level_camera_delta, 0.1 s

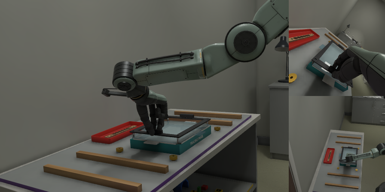R 16 277 1089, 12 98 17, 53 -20 82, 9, tips 20 42 149, 31 70 150, 8 70 150, -14 52 68. Base. Camera 370, -1 15 99, 100 6 0

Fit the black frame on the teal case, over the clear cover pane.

R500503500500499501491t502518494i498486495m499489495r500500500
